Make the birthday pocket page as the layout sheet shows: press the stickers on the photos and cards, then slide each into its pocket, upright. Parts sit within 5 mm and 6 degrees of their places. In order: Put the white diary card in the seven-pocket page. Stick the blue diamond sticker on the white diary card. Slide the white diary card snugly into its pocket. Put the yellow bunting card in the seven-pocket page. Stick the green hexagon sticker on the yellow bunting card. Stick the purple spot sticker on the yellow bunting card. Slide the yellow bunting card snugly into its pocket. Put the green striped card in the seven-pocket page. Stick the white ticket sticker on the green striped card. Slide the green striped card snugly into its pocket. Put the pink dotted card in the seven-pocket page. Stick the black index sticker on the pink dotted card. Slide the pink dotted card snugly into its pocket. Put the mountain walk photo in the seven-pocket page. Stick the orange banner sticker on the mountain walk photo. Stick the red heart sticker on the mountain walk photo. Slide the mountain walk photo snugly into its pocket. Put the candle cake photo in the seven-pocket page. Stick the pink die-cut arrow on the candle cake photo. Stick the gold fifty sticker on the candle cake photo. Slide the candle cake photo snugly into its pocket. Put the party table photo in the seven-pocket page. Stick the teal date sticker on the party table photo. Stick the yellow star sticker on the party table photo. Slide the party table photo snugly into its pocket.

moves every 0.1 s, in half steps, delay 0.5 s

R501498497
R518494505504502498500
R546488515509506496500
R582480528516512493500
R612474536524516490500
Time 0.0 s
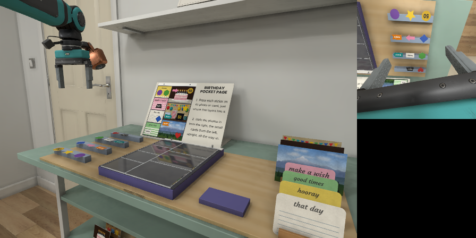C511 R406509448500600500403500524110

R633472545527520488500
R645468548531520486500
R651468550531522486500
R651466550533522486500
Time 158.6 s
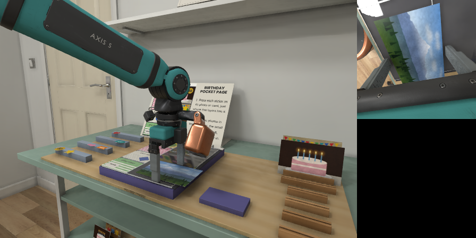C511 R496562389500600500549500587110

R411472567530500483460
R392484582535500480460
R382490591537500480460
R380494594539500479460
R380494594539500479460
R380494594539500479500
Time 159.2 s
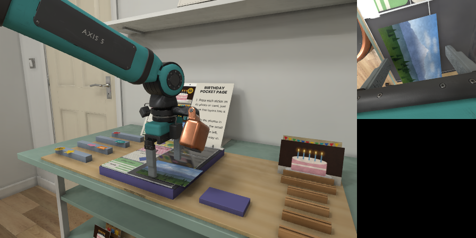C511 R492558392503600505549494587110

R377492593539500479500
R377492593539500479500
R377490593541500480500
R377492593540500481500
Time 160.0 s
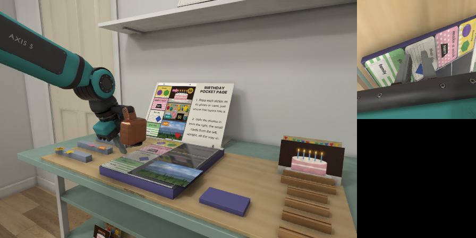C511 R458556419525588540544453577020

R452536534
R478532514
hold
R496508500
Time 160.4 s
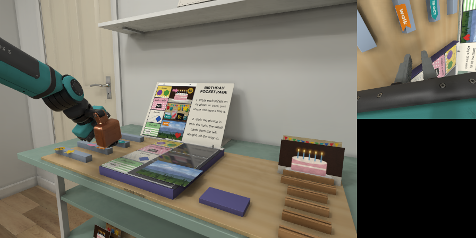C511 R440555433535575556538434565020

R497502499500500500500
hold
hold
R504504505
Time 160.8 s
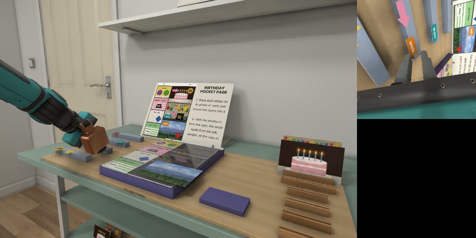C511 R430560440538567564534426558020

R508510509
R512516512
R510514513
R508504509
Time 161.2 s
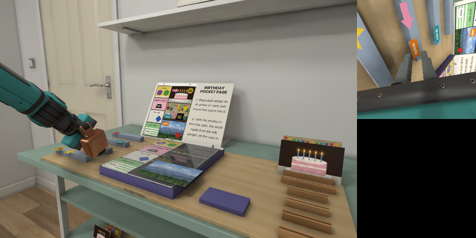C511 R430561440537567564534426558020

R505494507
R504486505
R502482504500502500494
R502480504
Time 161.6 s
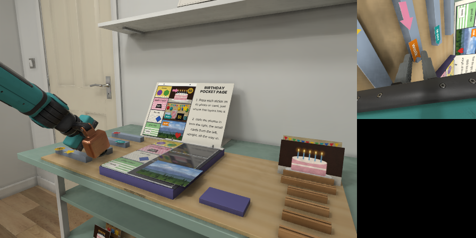C511 R431563441537567564534426558020

R502478505502500499486
R503488501
R501498497
R498504495
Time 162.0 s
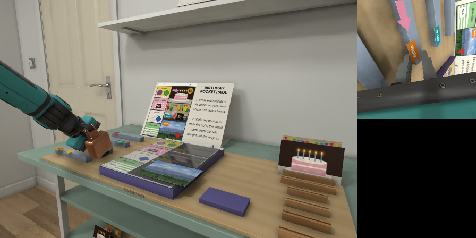C511 R432563443537567564534426558021

R497504493
hold
R498500496500500500503
R499498498500500500503
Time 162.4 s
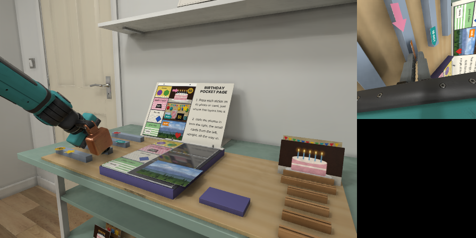C511 R432561444538567564534426558006

R499498498500500500491
hold
hold
hold
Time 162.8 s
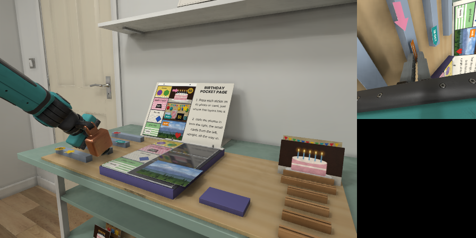C511 R432562443538567564534426558006

R499494498
R500472496
R508446492
R537438469496500502500
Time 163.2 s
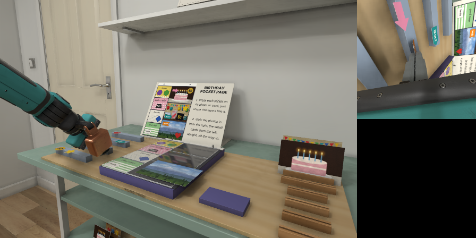C511 R432562443538567564534426558000

R572450445493500503500
R602472423490500507500
R618486411488500507500
R625494406488500507500
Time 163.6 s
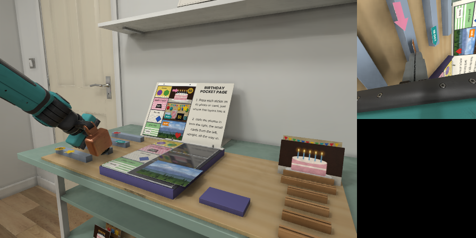C511 R432561443538567564533426558000

R626498404486500508500
R626498404486500508500
R628500403485500506500
R628500403487500506500
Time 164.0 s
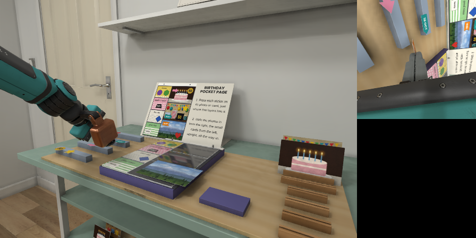C511 R440553437537569562535428560000

R627500401487500506500
R624502404487500506500
R616504410487500506500
R590514430489500505500
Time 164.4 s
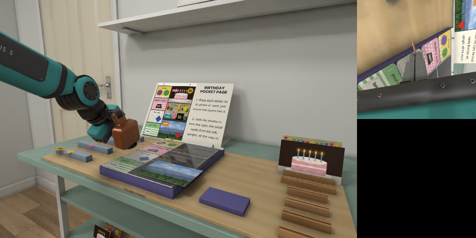C511 R459553423533575558538434565000

R562524451
R531524471
hold
hold
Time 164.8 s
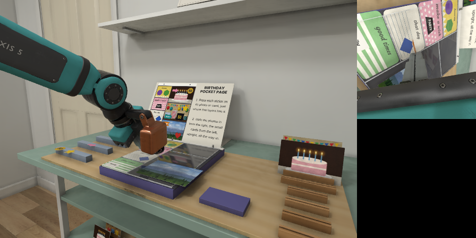C511 R478553409530580553539439569000

hold
R501500497
hold
hold
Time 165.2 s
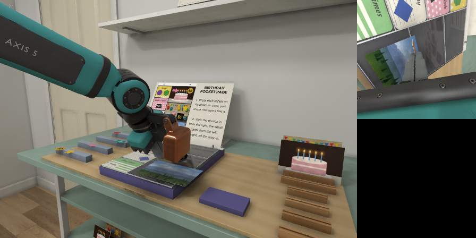C511 R490556400528582550541443572000

R500502500
R500508500498500501500
R500510500
hold
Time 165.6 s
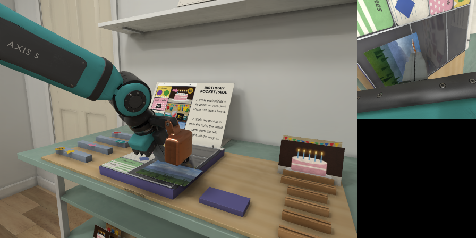C511 R491557399528583549541444572000

R497504499
R497500499500500500514
R497500499500500500512
hold
R499498498
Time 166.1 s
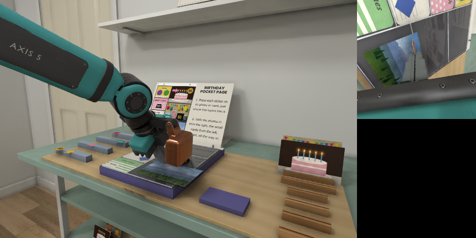C511 R491558400528583548541444572000

R499498498499500503500
R499500498486500508500
R499504498472500516500
R499504498459500522500
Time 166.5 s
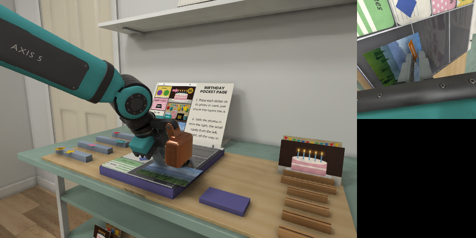C511 R491559400528583548541444572012

R499506498455500526500
R498504496453500527500
R498504496451502528500
R499502498451502528500
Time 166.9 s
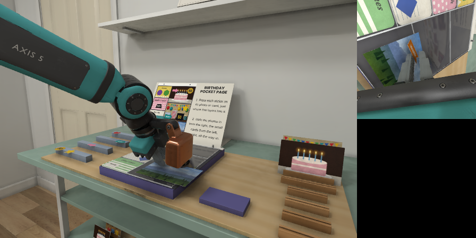C511 R491559400527584547542446573012

R499502498453500527500
R499500498466500521500
hold
R497498499490500507500
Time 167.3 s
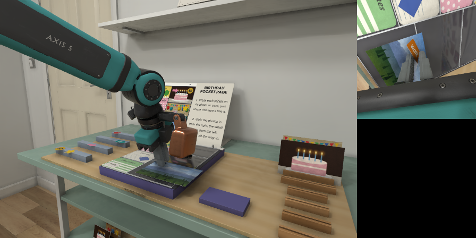C511 R491560400516595528547468582012

hold
hold
hold
R498498505502500499488
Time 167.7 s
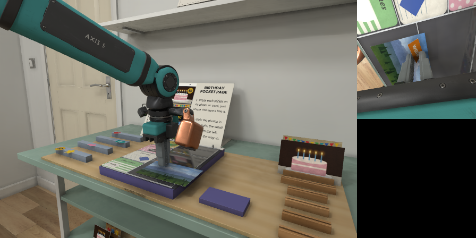C511 R491561399502600504550495587012

R498498512
R498506512
R499510507
R497512503
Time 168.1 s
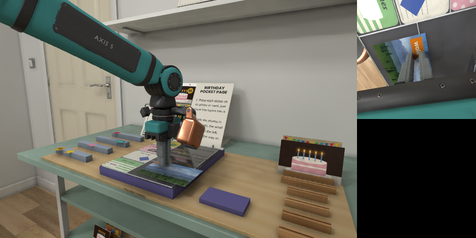C511 R491561399500600500550501587012

R498508501
R498496501
R495488502
R479488511
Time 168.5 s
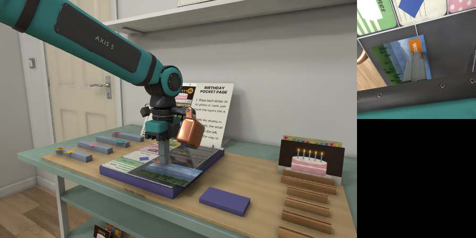C511 R491561401500600500550500587000

R464490518
R464498518
R476502510
R489508505
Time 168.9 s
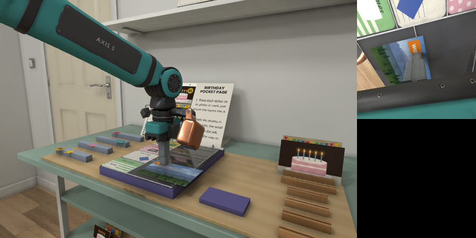C511 R491562401500600500550500587000

R496510500
R497508499
hold
hold
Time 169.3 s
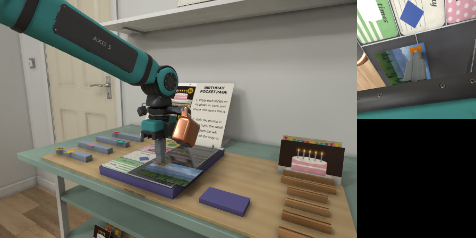C511 R487561403500600500550500587000

R489484514
R476466535
R455462568
R438468597500500500540
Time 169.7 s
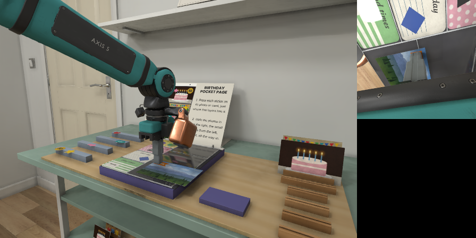C511 R486562404500600500550500587000

R425484618500500500540
R419492629500500500540
R417496630500500500534
R416498633
R416498633
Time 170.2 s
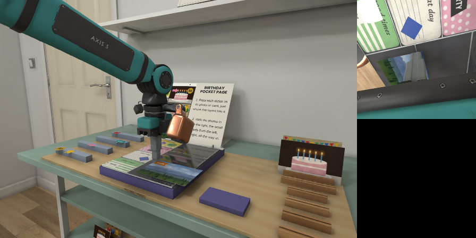C511 R484559408500600500550500587000

R416498633
R416498633
R416498633
R416498633
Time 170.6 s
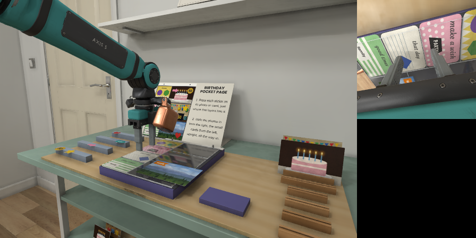C511 R472557427501600500550500587061

R416498633
R416498633
R416498633
R416498633
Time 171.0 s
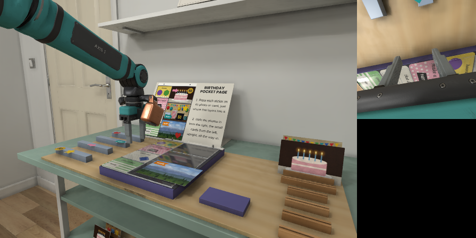C511 R460557447501600499550500587061

R418498632
R421498628503502501500
R426502620
R442512593
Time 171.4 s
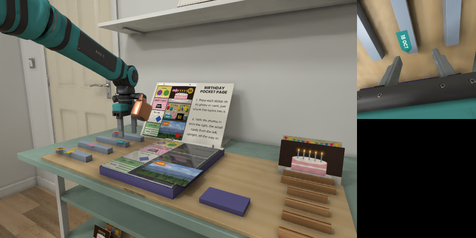C511 R447557467501600499550500587061

R459522561
R479522533
hold
hold
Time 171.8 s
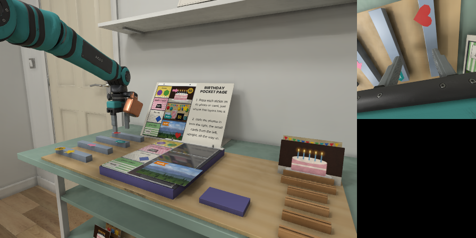C511 R434557487501600499550500587061

hold
R499498498
hold
hold
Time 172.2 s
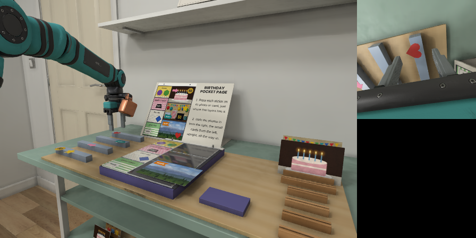C511 R427560500501600500551500586061

hold
R501498497
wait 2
R504506498
R504516498500498500500
R505522498
R504522498
R504514498
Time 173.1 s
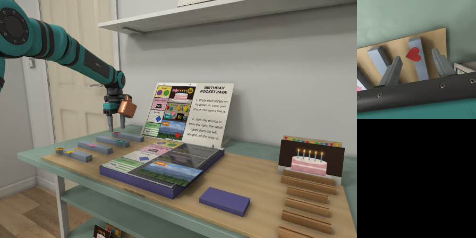C511 R426561500500600500551500586061

hold
hold
hold
R499498498500500500497
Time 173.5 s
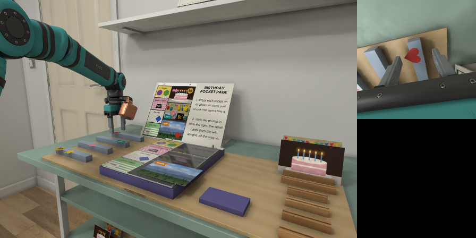C511 R427563500500600500550500587061

hold
R499498498500500500497
hold
R499496498500500500497
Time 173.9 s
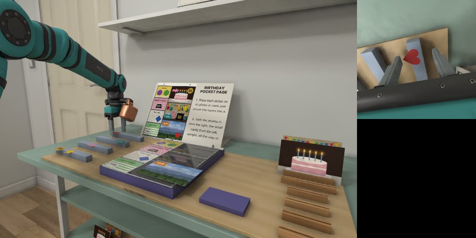C511 R427565500500600500550500587061

hold
R502496499500500500497
hold
R502498499500500500497
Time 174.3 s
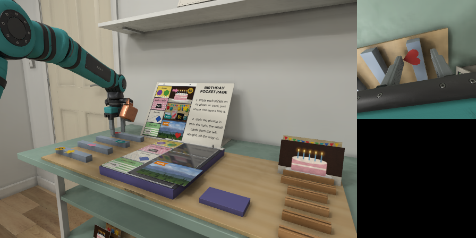C511 R427565500500600500550500587055

hold
R499498498500500500497
hold
R499496498500500500497
